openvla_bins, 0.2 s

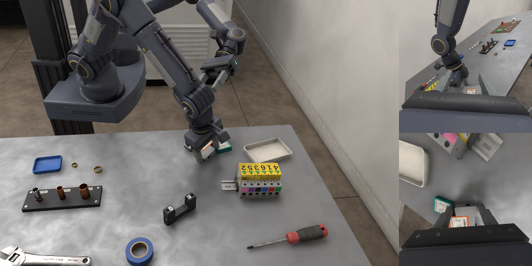R 26 59 958, 14 64 76, -68 62 -39, 64. L 20 -134 932, -45 76 -47, -74 -2 68, 64. Camera 1525, 4 -77 -63

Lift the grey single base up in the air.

128 129 128 128 128 128 55 128 128 128 128 128 128 148
